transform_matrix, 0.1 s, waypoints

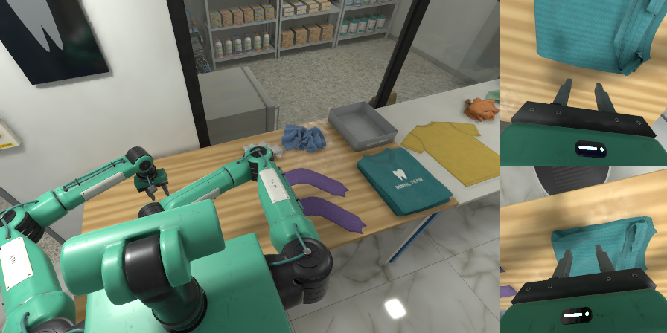R 359 62 140, 0 -5 -100, -1 100 -5, 46. L 606 90 147, -1 -5 -100, 0 100 -5, 46. Base. Camera -97 -79 990, 64 -19 -74, -31 -95 -2
right matrix: -1.000 -0.005 -0.004 0.359 -0.005 0.999 -0.050 0.062 0.004 -0.050 -0.999 0.140; gripper: 0.046
left matrix: -1.000 0.004 -0.009 0.606 0.004 0.999 -0.052 0.090 0.009 -0.052 -0.999 0.147; gripper: 0.046
base: 0.000 0.000 0.000

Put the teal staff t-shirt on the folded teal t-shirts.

right matrix: -1.000 -0.005 -0.002 0.358 -0.005 0.995 -0.098 -0.009 0.003 -0.098 -0.995 0.140
left matrix: -1.000 0.004 -0.008 0.613 0.004 0.999 -0.053 0.022 0.008 -0.053 -0.999 0.150
